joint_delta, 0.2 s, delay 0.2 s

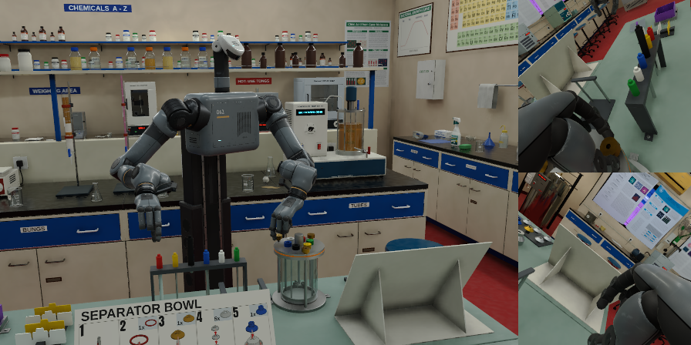R joints -29 37 15 120 12 -44 36, 450 -528 297, 31 -14 -94, 85 -39 34, 19, tips 17 22 123, 26 71 125, 6 43 75, -13 40 67. L joints 36 12 -45 86 53 -67 -18, 517 -107 220, -12 -4 -99, -28 96 0, 10, tips 17 -28 124, 25 -64 125, 6 -45 64, -14 -43 57. Torso joints 828. Base. Camera 1611 -1080 730, -76 62 -20, 63 77 -2

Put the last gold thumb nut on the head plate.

Rt500500500i500500500m500500500r500500500 L498499498497499504498499t500500500i500500500m500500500r500500500 B500500500
